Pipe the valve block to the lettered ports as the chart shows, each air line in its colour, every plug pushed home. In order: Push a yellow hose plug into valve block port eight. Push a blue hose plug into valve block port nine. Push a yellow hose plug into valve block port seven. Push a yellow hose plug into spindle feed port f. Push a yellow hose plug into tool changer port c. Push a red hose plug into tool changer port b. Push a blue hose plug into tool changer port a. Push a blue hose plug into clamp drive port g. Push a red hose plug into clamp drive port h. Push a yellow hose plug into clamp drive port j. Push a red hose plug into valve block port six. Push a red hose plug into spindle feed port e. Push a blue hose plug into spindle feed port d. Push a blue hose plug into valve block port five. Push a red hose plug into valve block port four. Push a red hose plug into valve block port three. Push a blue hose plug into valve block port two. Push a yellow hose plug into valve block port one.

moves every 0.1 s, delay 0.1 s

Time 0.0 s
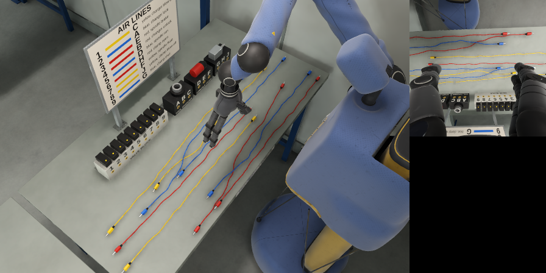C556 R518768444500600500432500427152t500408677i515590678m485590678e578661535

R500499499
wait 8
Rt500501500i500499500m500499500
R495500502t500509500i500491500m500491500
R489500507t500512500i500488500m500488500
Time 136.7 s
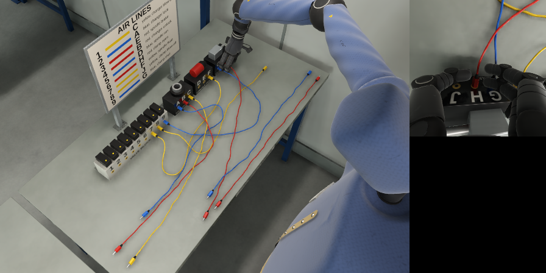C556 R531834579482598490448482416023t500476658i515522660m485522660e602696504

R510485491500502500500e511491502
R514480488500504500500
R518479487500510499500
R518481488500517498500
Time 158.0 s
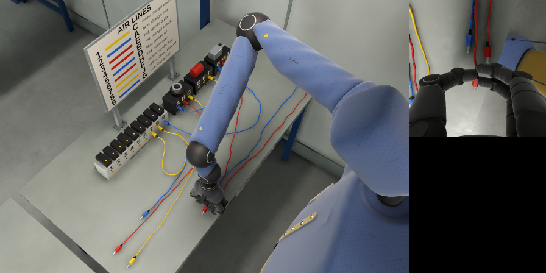C556 R504831396500600500588500452000t500487658i515506659m485511660e541696484

R480479528499522501500
R477484532500525501500t500504498
R475489533500526501500
R473493532500526502500i500496498m500495498e515494508
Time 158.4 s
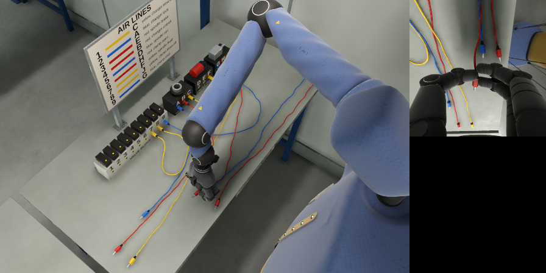C556 R494822410497600499564501424000t500488658i515506660m485511660e551688490

R473495533500527502500
R472496533501527502500
R473497533501526502500t500505497
R473498533501527502500
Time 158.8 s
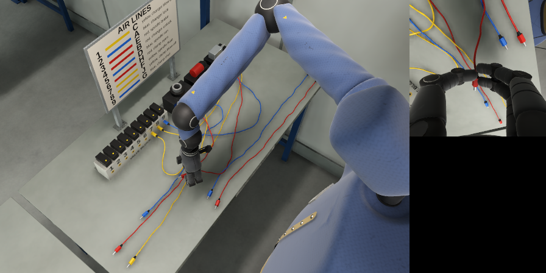C556 R482820425495600501529502404000t500488659i515506660m485511660e555688492

R472499533501527502500e501504500
R472501532502526502500e498504499
R472502531502526502500e495507497
R472504531502526502500e493508496
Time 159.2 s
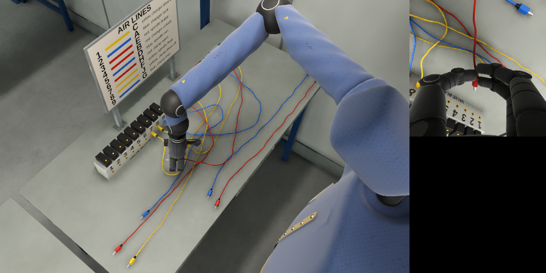C556 R472821439494600504493504400000t500488658i515506660m485511660e555689492

R470507532502526502500e489510494
R468510532502525502500
R471514527502518501500
R475516522502511501500
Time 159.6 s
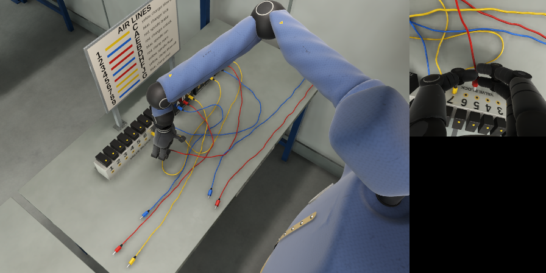C556 R457825455495600508452505412000t500488658i515506660m485511660e548695488

R480515515
R486513509
R491509505501500501500
R495505502
